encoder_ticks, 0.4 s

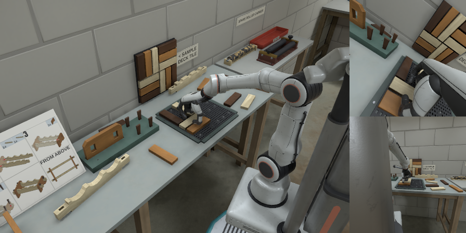R joints 26 -8 127 12 32 -33, 525 -163 874, 0 7 -100, 96 -27 -2, 26, tips 24 31 156, 25 94 157, 9 64 89, -15 61 80, -31 59 72. Torso joints 356. Base. Camera 37 882 1787, 38 -70 -61, -88 -48 -1
2348,1961,3491,2187,2407,1676,26,24,31,156,25,94,157,9,64,89,-15,61,80,-31,59,72,356,0,0,2048

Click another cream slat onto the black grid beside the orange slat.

2350,1952,3487,2168,2415,1681,12,25,41,155,25,89,157,9,62,105,-14,57,94,-30,55,84,356,0,0,2048
